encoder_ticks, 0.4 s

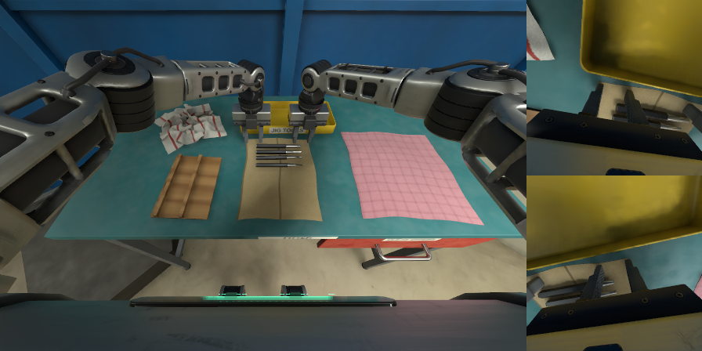R joints 83 18 -100 58 91 -76 39, 564 -134 876, 0 0 -100, 1 -100 0, 38. L joints 86 0 -112 42 -76 73 41, 566 33 875, 0 0 -100, 0 -100 0, 38. Torso joints 438. Base. Head 0 55. Camera 112 0 1300, 57 0 -82, 0 -100 0
2992,2258,911,2706,3080,1181,2497,38,3030,2043,775,2531,1186,2876,2520,38,438,0,0,2048,2047,2674

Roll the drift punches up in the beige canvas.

2986,2255,911,2698,3077,1185,2494,38,3023,2040,774,2520,1185,2873,2514,35,438,0,0,2048,2047,2673
